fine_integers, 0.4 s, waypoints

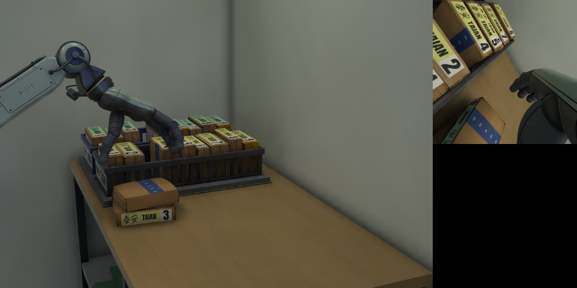R 525 -25 132, -2 -37 -93, 100 -4 0, 115, tips 20 -29 138, 27 141 139, 5 142 139, -16 142 135. Base. Camera 68 -1221 521, 46 84 -27, 88 -48 -1
52474,-2537,13155,20527,19825,-3966,11520,1972,-2881,13763,2723,14131,13882,509,14182,13942,-1624,14215,13485,0,0,0

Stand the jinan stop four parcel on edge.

52222,-2782,7951,20483,19763,-3939,11520,1977,-2906,13749,2727,14177,13892,484,14164,13985,-1619,14176,13551,-6,0,-3
